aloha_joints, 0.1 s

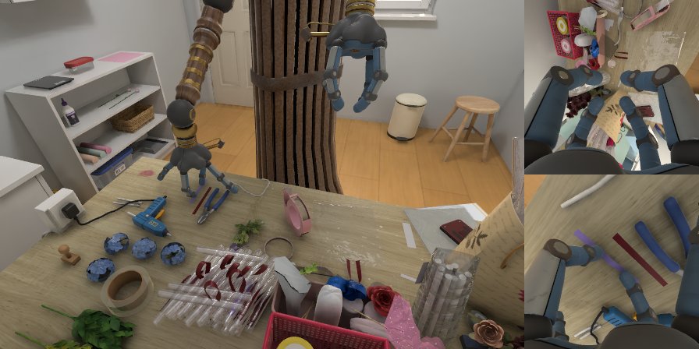R joints -7 -34 39 80 25 -55 -1, 86 -523 738, 0 -1 -100, 75 -66 1, 43, tips 0 -31 178, 143 0 160, 0 31 179, -146 0 157. L joints 6 66 -120 115 23 -75 136, 423 -200 1108, 40 -30 -87, -92 -19 -35, 44, tips 0 32 179, 32 0 179, 0 -32 179, -31 0 179. Torso joints 699. Camera 868 -619 1361, -72 32 -61, 43 90 -3
[0.102, 1.143, -2.090, 2.012, 0.407, -1.308, 2.372, 0.22, 0.000, 0.032, 0.179, 0.032, 0.000, 0.179, 0.000, -0.032, 0.179, -0.031, 0.000, 0.179, -0.119, -0.592, 0.681, 1.396, 0.436, -0.955, -0.018, 0.22, 0.000, -0.031, 0.178, 0.143, 0.000, 0.160, 0.000, 0.031, 0.179, -0.146, 0.000, 0.157, 0.699]

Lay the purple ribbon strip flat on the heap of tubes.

[0.102, 1.144, -2.089, 2.011, 0.408, -1.308, 2.371, 0.23, 0.000, 0.032, 0.179, 0.033, 0.000, 0.179, 0.000, -0.032, 0.179, -0.032, 0.000, 0.179, -0.093, -0.630, 0.655, 1.400, 0.460, -0.925, -0.035, 0.23, 0.000, -0.033, 0.179, 0.147, 0.000, 0.156, 0.000, 0.032, 0.179, -0.146, 0.000, 0.157, 0.699]
